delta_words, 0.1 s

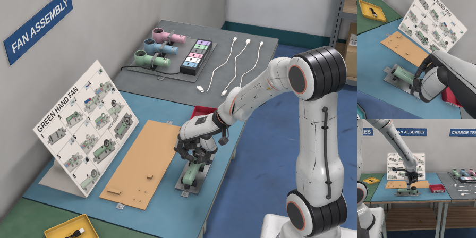R 28 1168 1174, 0 100 -1, -93 1 36, 1, tips 24 51 155, 26 81 157, 9 64 89, -14 60 80, -31 59 73. Base. Camera 2018, -2 64 77, 100 2 0

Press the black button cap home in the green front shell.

R right 0 open 1t500500500i500502500m500497511r500497507l501497506 B500500500
